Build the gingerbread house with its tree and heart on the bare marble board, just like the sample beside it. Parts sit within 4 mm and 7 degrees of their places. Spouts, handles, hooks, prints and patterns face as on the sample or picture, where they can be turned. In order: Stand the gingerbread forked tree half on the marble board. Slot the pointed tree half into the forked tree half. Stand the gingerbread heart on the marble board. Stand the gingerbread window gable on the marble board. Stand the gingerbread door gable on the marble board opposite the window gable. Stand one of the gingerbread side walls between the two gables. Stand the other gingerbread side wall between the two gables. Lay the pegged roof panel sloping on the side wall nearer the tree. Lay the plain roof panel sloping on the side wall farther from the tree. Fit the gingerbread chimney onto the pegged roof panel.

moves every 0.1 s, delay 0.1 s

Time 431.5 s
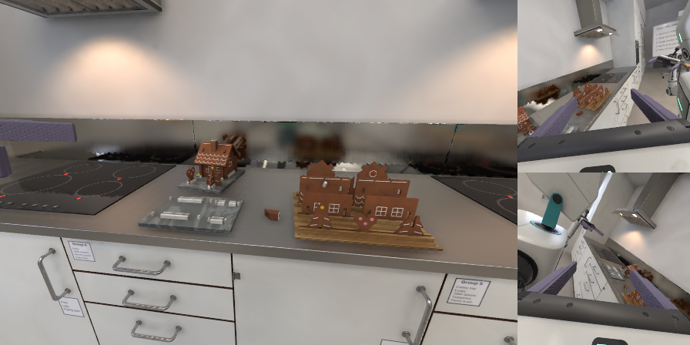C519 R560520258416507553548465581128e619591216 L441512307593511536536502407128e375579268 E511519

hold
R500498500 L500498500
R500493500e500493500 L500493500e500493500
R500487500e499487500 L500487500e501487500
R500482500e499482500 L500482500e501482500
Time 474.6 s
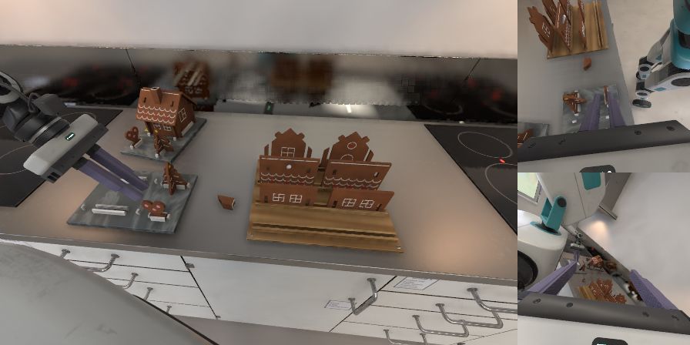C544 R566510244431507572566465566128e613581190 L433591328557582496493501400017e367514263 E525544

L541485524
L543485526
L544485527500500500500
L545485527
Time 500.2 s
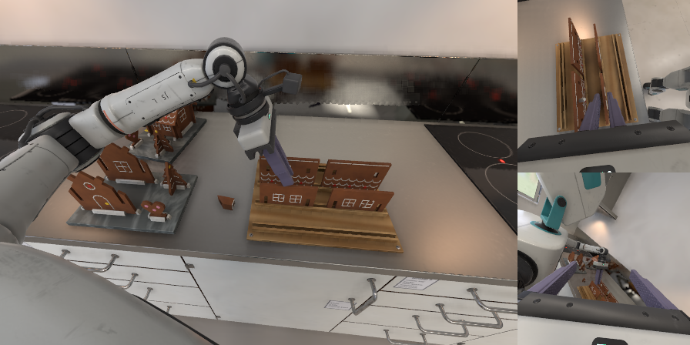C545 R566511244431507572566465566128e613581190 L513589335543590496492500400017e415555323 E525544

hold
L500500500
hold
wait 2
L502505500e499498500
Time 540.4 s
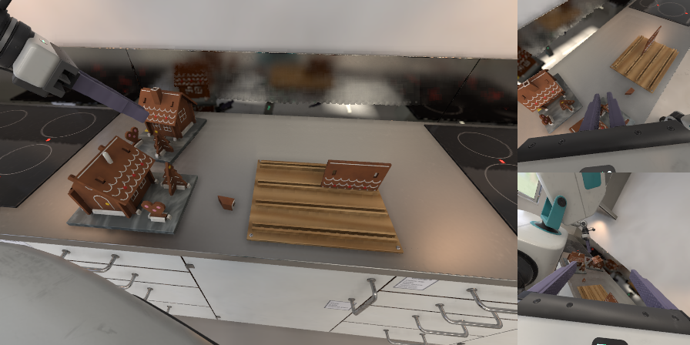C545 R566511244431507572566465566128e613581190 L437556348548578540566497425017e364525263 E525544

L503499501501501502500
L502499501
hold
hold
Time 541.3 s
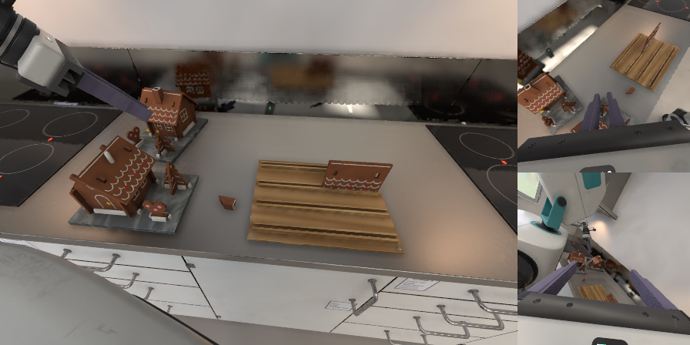C545 R566511244431507572566465566128e613581190 L439555348547579540564500424017e365525265 E525544

B500500540
L499500499 B500500549
R500500501 B500500557
L499500500 B500500563
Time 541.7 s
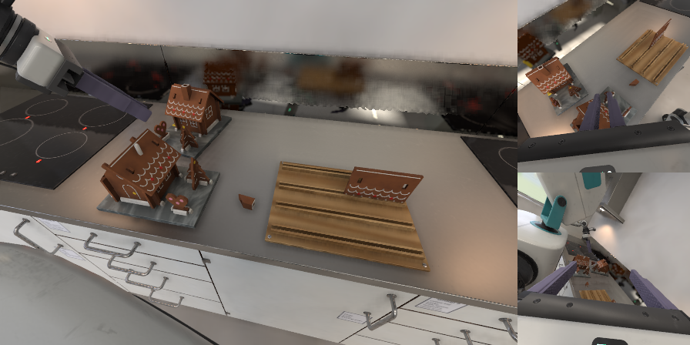C545 R566511244431507572566465567128e613581190 L439555348547579540565500424017e365525264 E525544

B500500569
B500500573
B500500576
B500500578
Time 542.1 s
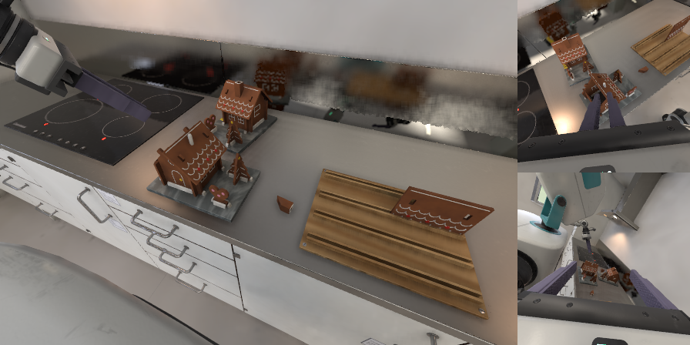C545 R566511244431507572566465567128e613581190 L438555348547579540564500424017e365525264 E525544

B500500579
B500500577
B500500574
R500500500500500500500 B500500570
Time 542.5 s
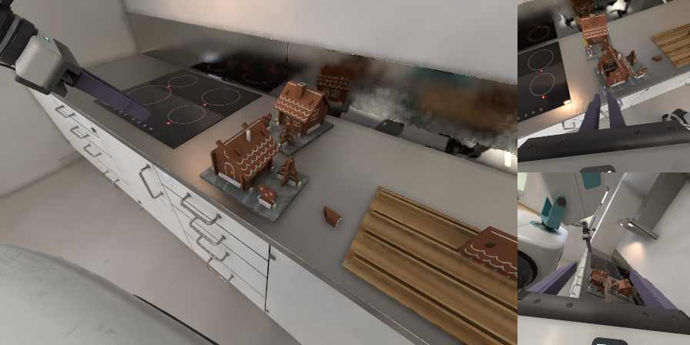C545 R566511244431507572566465567128e613581190 L438555348547579540564500424017e365525264 E525544

B500500565
B500500558
B500500551
B500500542
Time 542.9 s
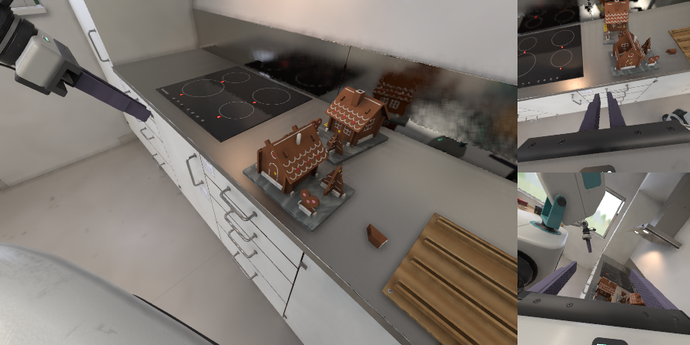C545 R566511244431507572566465567128e613581190 L438555348547579540564500424017e365525264 E525544

R500500499 B500500533
L501500500 B500500523
B500500512
L502500500
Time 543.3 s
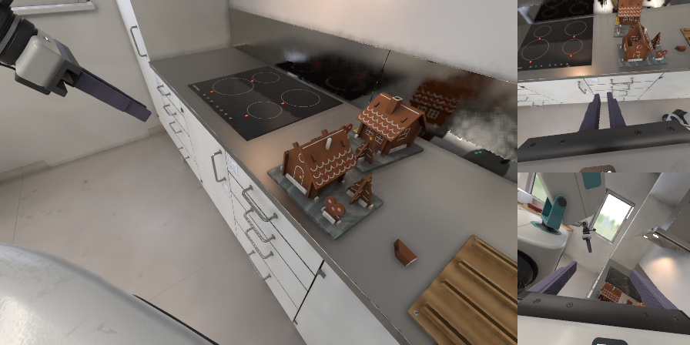C545 R566511244431507572566465567128e613581190 L438555348547579540565500424017e365525264 E525544

hold
hold
hold
E498500
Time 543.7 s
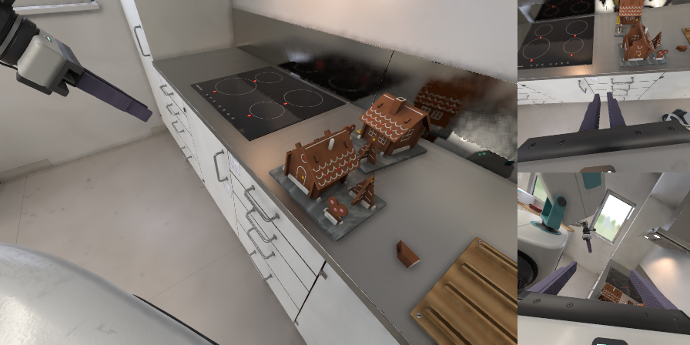C545 R566511244431507572566465567128e613581190 L439555348547579540564500424017e365525264 E525544

E485499
E458496
E424493
E394490
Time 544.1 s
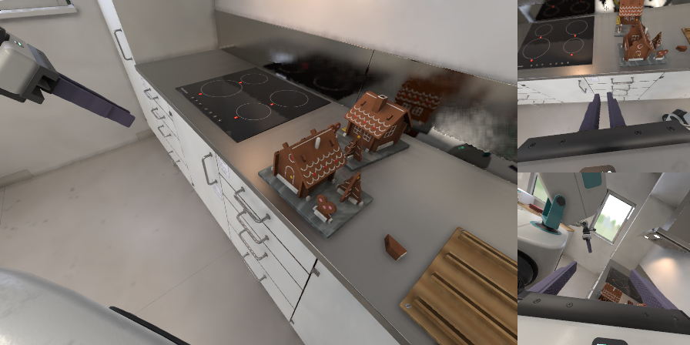C544 R564511251424507565559465573128e616581201 L427555342543579544572500430017e362525251 E520544

E374488
E368487
E377488
E400490
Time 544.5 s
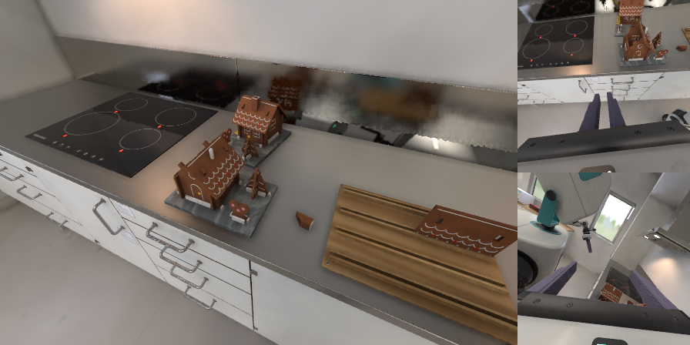C541 R544512282402507517514465593128e614582266 L380556290514579560597500477017e370526179 E489541

E435494
hold
hold
hold
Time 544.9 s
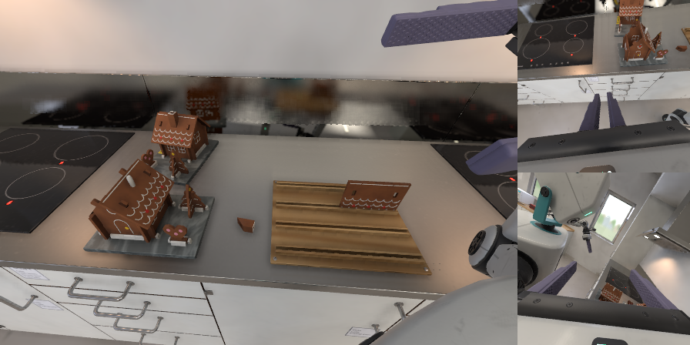C540 R528513293401507489487465593128e599583297 L368557255497579561600500505017e389527145 E473540

hold
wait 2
R505506506499501498460
R511512513499501496460
R516515518498502495460
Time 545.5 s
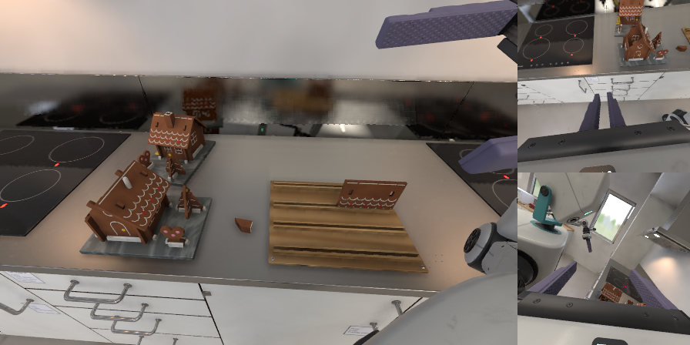C540 R528514294401508488486466593128e599583298 L368557254496579561600500506017e390527144 E472539

R518519522497503493500
R522524526497503491460
R527528530497504489460e513497488
R529530532497505489460e523492479
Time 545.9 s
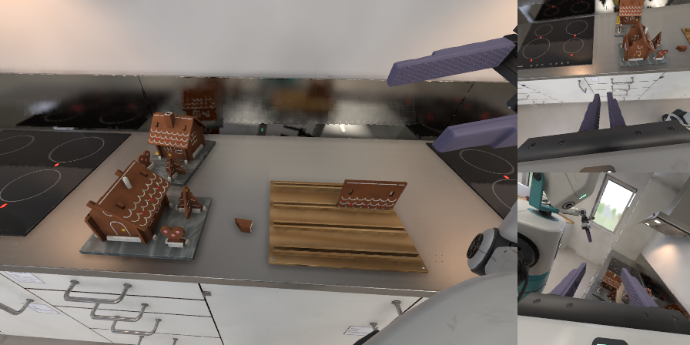C540 R536522303402517491486471595075e600584296 L368557254496579561600500506017e390527144 E472539

R530531532497504488462e529488474
R530531531497504488500e529483474
R530531531496505488500e527480475
R530531530496505488500e524477479
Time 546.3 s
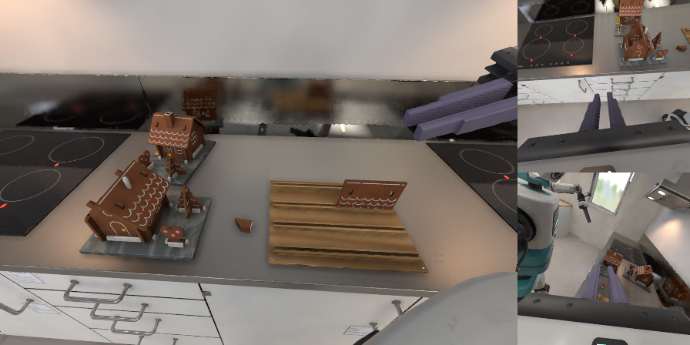C540 R549536318406533496488478597017e611579285 L368557254496579561600500506017e390527144 E472539

R531532530497505488500e521475482
R532533529497505488500e519473485
R532533527496505487500e516472488
R533534526496505487500e512474493
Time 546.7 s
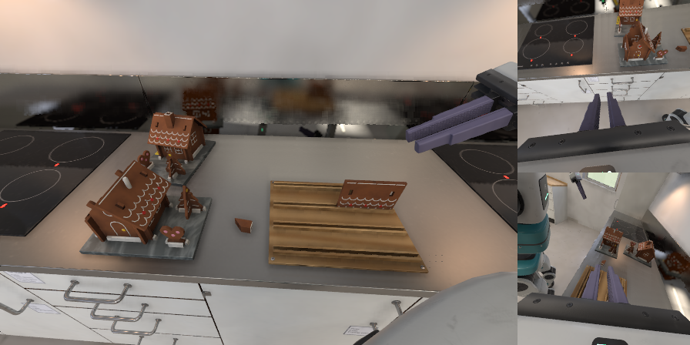C540 R563550331413549499491485599017e620569277 L368557254496579561600500506017e390527144 E472539

R534534524496505487500e509477496
R536535521496505487500e506482498
R536536519496506486500
R536537517496506486500
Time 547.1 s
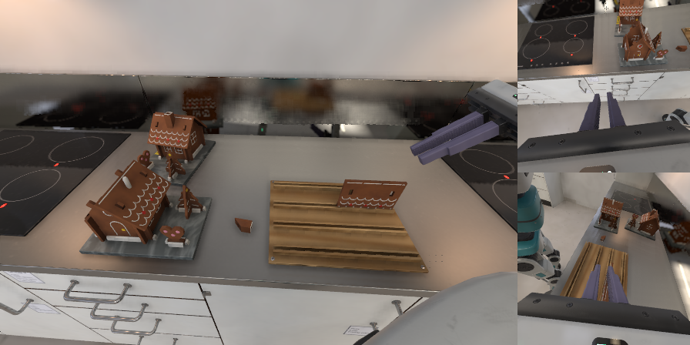C540 R578565341424564501496493600017e624558275 L368557254496579561600500506017e390527144 E472539

R535536516496505486500
R529532514497504488500
R519528511498504491500
R508522506499502494500
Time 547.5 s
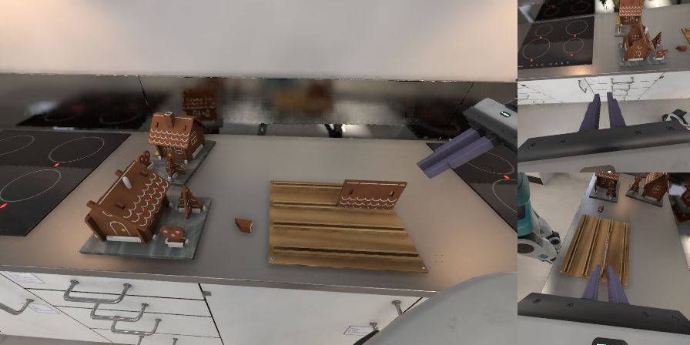C540 R593581348438578502502499600017e625555278 L368557254496579561600500506017e390527144 E472539

R500514503500501497500
R497508501
hold
R499501500
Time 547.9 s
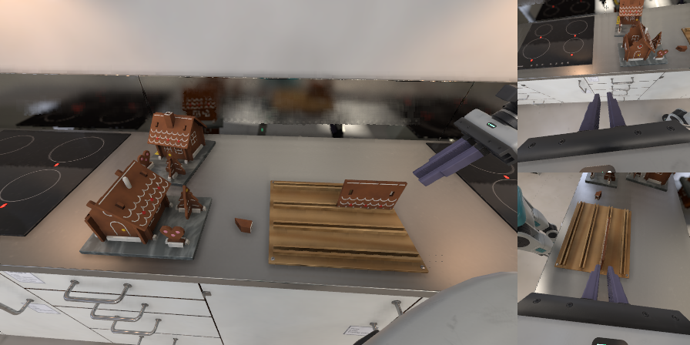C540 R594588350442581502504500600017e625555277 L368557254496579561600500506017e390527144 E472539

hold
hold
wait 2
R502499499500500502500
R505498499500500504500
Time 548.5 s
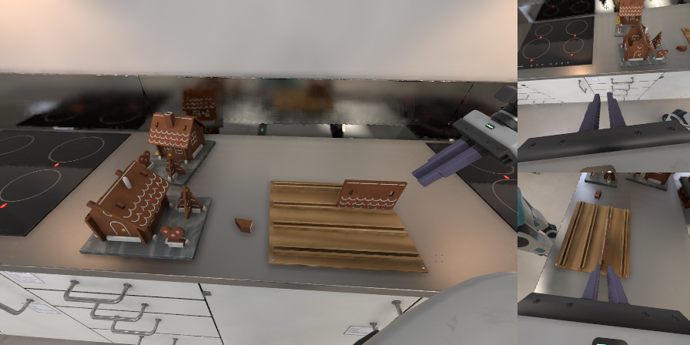C540 R594588350442581502504500600017e625555277 L368557254496579561600500506017e390527144 E472539

R509496498500500507500
R511495497501501510500
R507498497501501509500
R503502498500500507500
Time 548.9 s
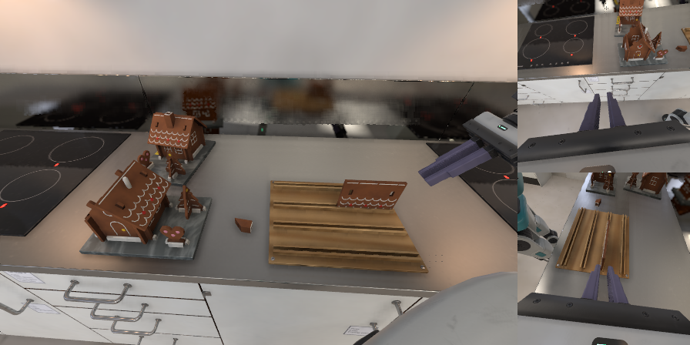C540 R598586349434575503505500600017e624556277 L368557254496579561600500506017e390527144 E472539

R498505499500500504500
R495506500
R495505500
R497503500
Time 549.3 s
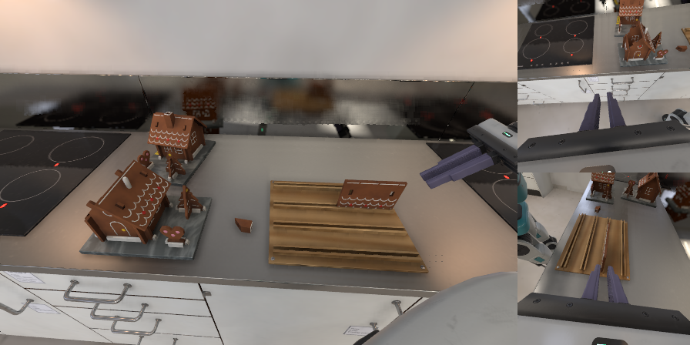C540 R597588348429570504505500600017e624558276 L368557254496579561600500506017e390527144 E472539

hold
hold
hold
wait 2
R496503501
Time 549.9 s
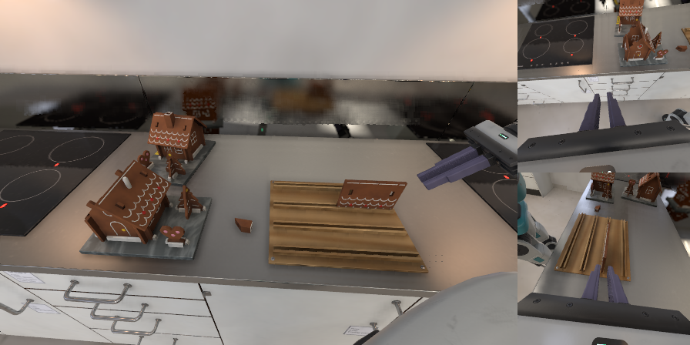C540 R597589348429570504505500600017e624558276 L368557254496579561600500506017e390527144 E472539

R492507501
R488511501499500501500
R485515500
R483517501500501500500e501504493
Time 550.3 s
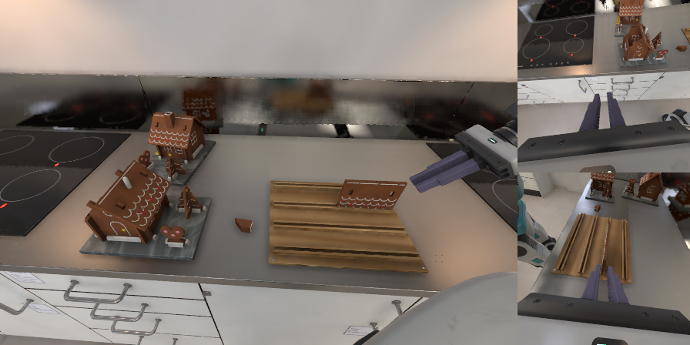C540 R593593349429570503505501600017e624559275 L368557254496579561600500506017e390527144 E472539

R484516501
R489512500
R493507501
R496504501
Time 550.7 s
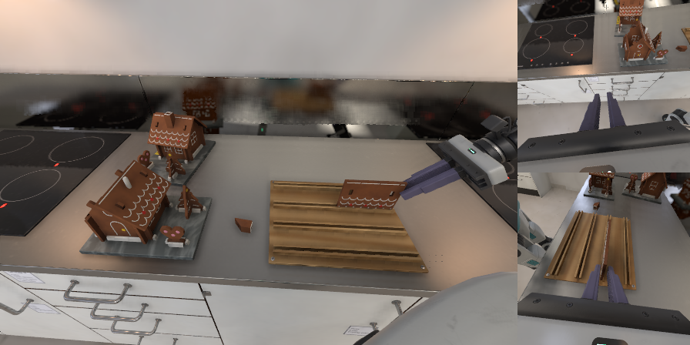C540 R587599349429570504506501600017e624561273 L368557254496579561600500506017e390527144 E472539

R497502500
hold
hold
R501500500500500500490
hold
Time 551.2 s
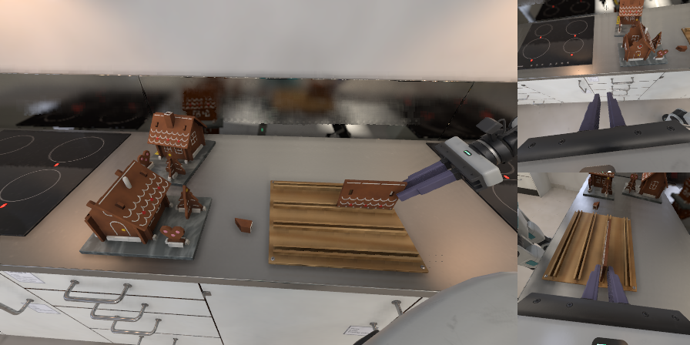C540 R585600349429570504506501600017e624561273 L368557254496579561600500506017e390527144 E472539

R500500500
hold
hold
hold
R500494500
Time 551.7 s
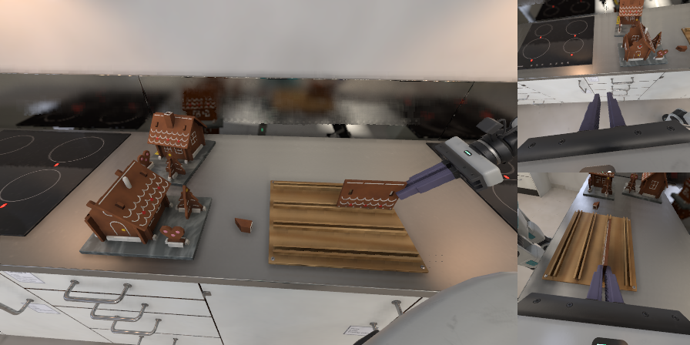C540 R586600349429570504506501600007e624561273 L368557254496579561600500506017e390527144 E472539

R500487500
R500478500
R499472501
R494475503500501502500
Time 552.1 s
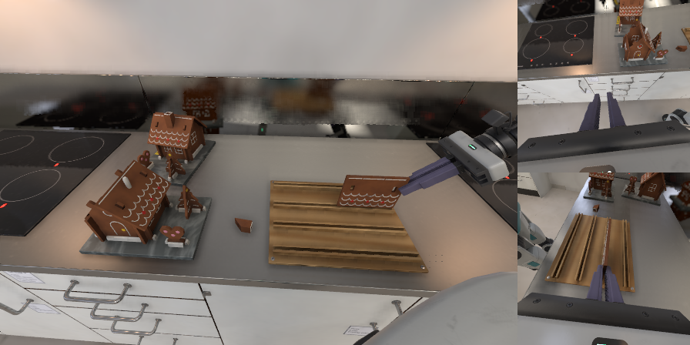C540 R586594349429570504506501600007e624560273 L368557254496579561600500506017e390527144 E472539

R487481506499502504500
R474485513498505508500
R461487519497508511500
R454489523496510513500
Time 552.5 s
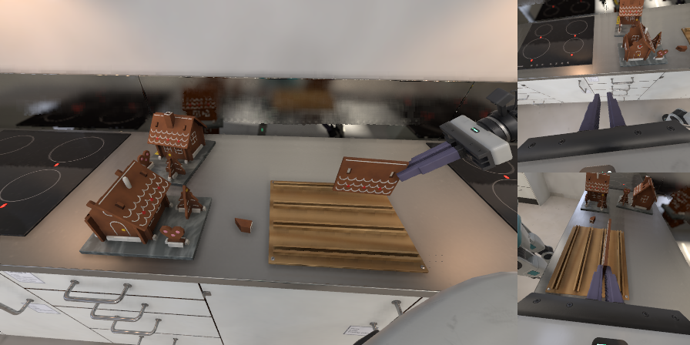C540 R579585352425566506510503599007e624559276 L368557254496579561600500506017e390527144 E472539

R451490526496511514500e498498506
R450491527496512515500e498498507
R450492526496512515500e498498508
R450492526496511515500
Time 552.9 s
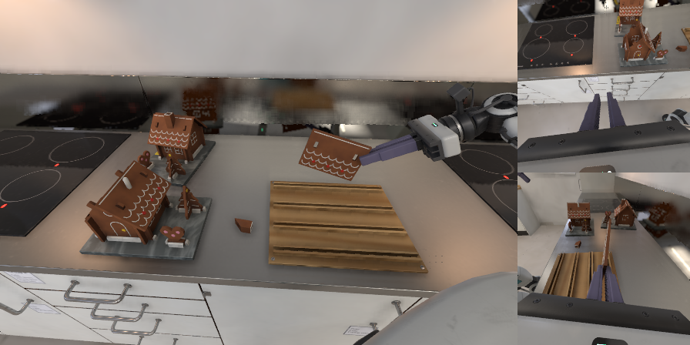C540 R558581363415550515524513596007e623558279 L368557254496579561600500506017e390527144 E472539

R450492527496511515500
R450491527497512515500
R452492524497511514500
R460493518497509511500
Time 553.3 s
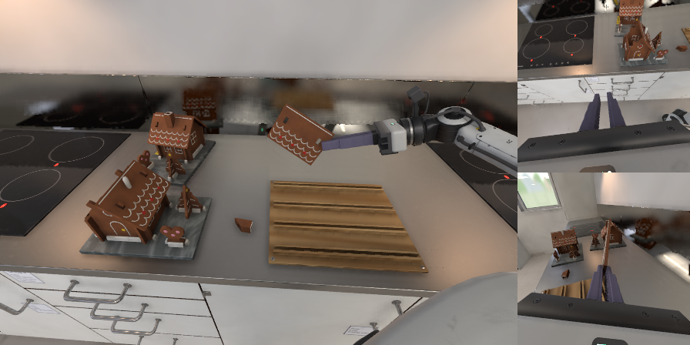C540 R536577374409532527535525590007e621555285 L368557254496579561600500506017e390527144 E472539

R470495513497508508500e496486513
R474496510498507507500
R474497510498506506500
R468495510497507507500
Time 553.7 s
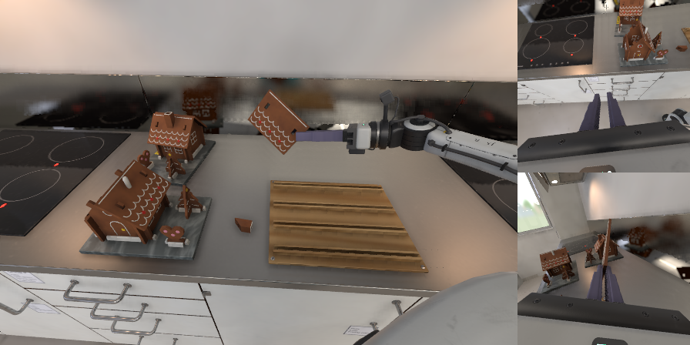C540 R521575381409521536542535584007e619550291 L368557254496579561600500506017e390527144 E472539

R461494509496509508500
R460494505495509508500
R464493502496508507500
R467494501497507505500
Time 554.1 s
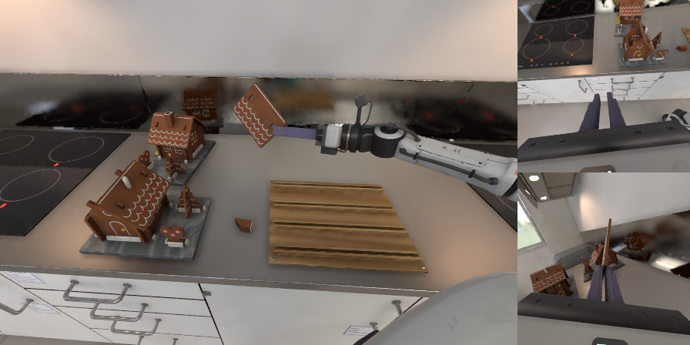C540 R506573384412514546547545576007e614556297 L368556254496579561600500506017e390527144 E472539

R469494500497506505500
R473494498497505504500
R476495496497504503500
R479495497497504503500e488488515
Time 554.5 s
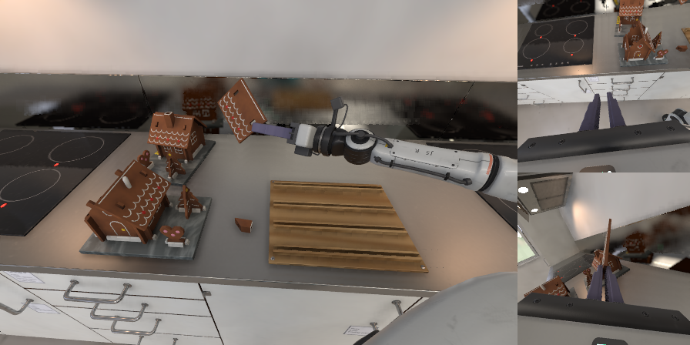C540 R492570384416511553551552569007e609553304 L368557254496579561600500506017e390527144 E472539

R478496496497504502500e488496513
R470495493496505503500e481497518
R459493488495507503500e472499524
R452491483493508503500e462500528
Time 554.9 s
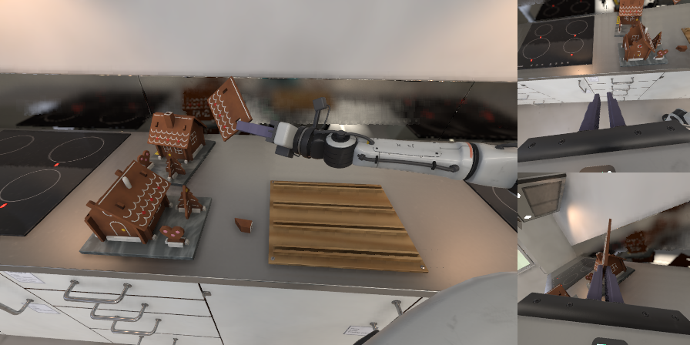C540 R481568382420510559553558562007e603550311 L368557254496579561600500506017e390527144 E472539

R452493479492508502500
R455492477493508501500
R457492475493507501500
R457492472492506500500
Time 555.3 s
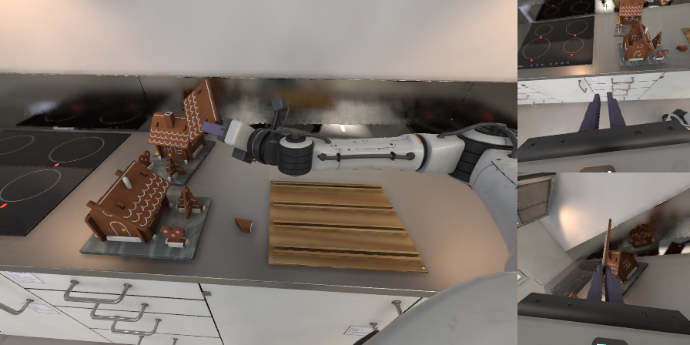C540 R461565373428515567558566548007e585550323 L368557254496579561600500506017e390527144 E472539

R458492470492506500500
R459492469493506499500
R460492469493506499500e437491506
R460492468492506499500
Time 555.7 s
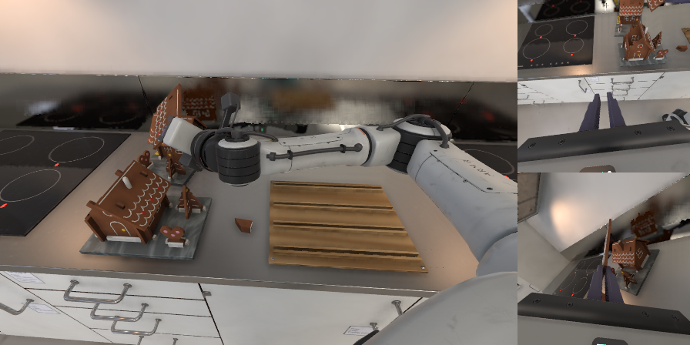C540 R442562360434524571563570534007e559550330 L368557254496579561600500506017e390527144 E472539

R460493467492506499500
R459493467492505499500
R459493467493505499500
R460494466493505499500
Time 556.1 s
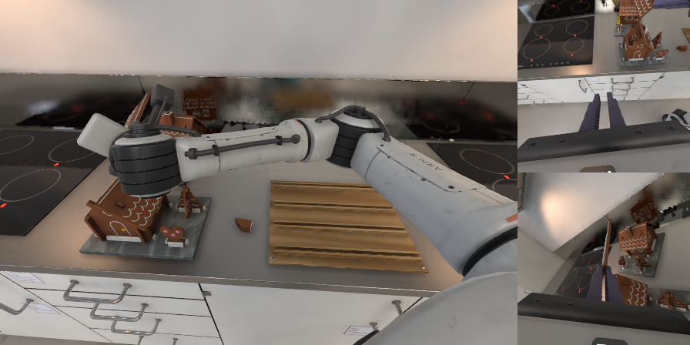C540 R424559346442535574567572519007e531545328 L368556254496579561600500506017e390527144 E472539

R459497465492505499500e445485473
R460501466492505499500e447485468
R462508468493505499500
R471517475495504499500
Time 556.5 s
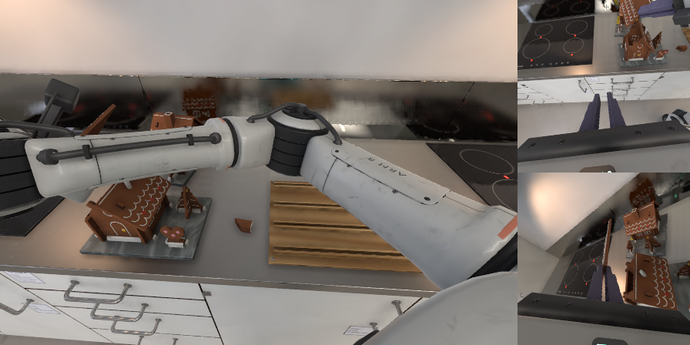C540 R406558331450545574570571504007e506540316 L368557254496579561600500506017e390527144 E472539

R482526485497502499500
R493535494
R501540498
R506535499
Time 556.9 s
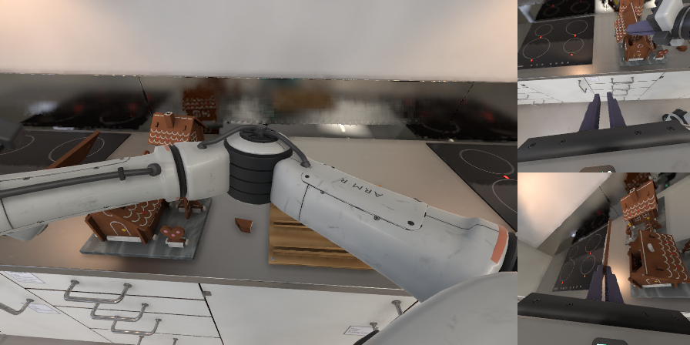C539 R398569323454550573571570497007e496544306 L368557254496579561600500506017e390527144 E472539

R508523499
R507512500
R505505500
R503502500499500500500
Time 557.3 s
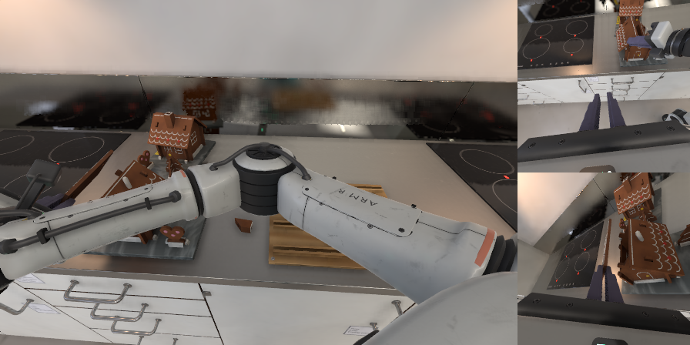C540 R401580323453549573571571498007e499551308 L368557254496579561600500506017e390527144 E472539

hold
R500500500
hold
hold
hold
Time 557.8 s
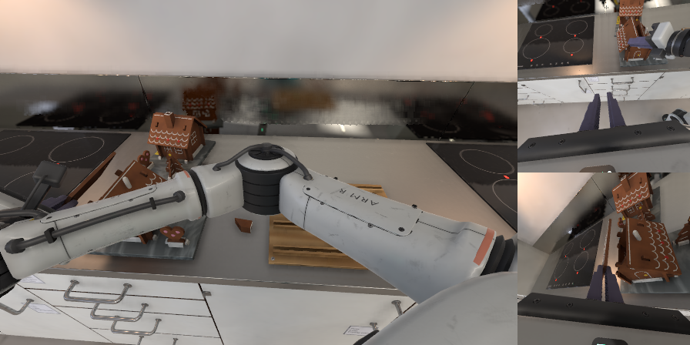C540 R401580323453550573571571497007e499551309 L368557254496579561600500506017e390527144 E472539

hold
R503502501501501500500
R507505501
R510508501
R510509501501501500500
R508508500
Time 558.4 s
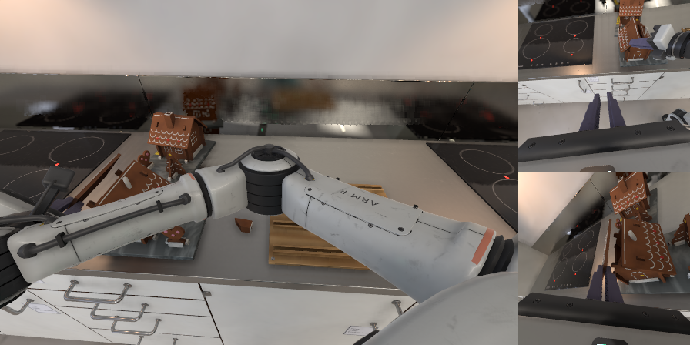C540 R404582323454550573571571497007e501552310 L368557254496579561600500506017e390527144 E472539

R505505499
R504503500
R502502500
R501501500
